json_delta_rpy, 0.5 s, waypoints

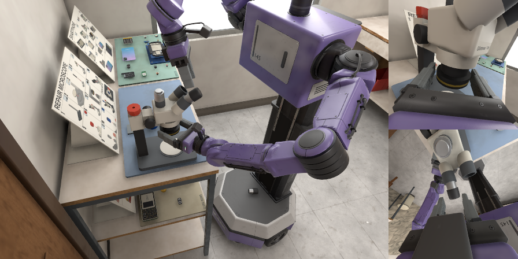R 435 -11 1176, -21 20 -96, -53 -85 -6, 43. L 497 -53 970, 43 -90 0, -90 -43 0, 82. Base. Camera 739 575 1607, -34 -63 -70, -88 48 0

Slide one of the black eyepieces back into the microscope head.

{"right": {"position": {"x": -9.8, "y": 6.8, "z": -9.7}, "rotation": {"roll": 2.6, "pitch": 0.0, "yaw": 6.1}}, "left": {"position": {"x": 0.0, "y": 0.1, "z": 0.0}}}
